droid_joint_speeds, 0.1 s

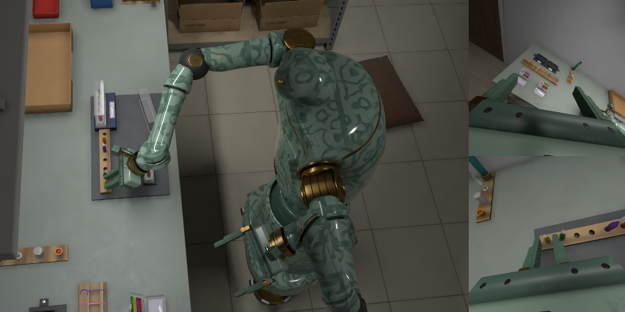R joints 105 -3 -114 68 -147 69 72, 685 41 837, 70 1 -72, 2 -100 0, 23. L joints -12 79 89 130 -139 125 4, 382 472 1196, 83 17 -53, 31 -93 20, 110. Torso joints 220. Base. Camera 536 965 2573, -12 -49 -86, -99 10 8

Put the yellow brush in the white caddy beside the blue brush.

[-0.10, -0.05, 0.01, -0.20, 0.02, -0.11, -0.06, 0.79, 0.00, 0.00, 0.00, 0.00, 0.00, 0.00, 0.00, 0.00, 0.000, 0.000, 0.000, 0.00]
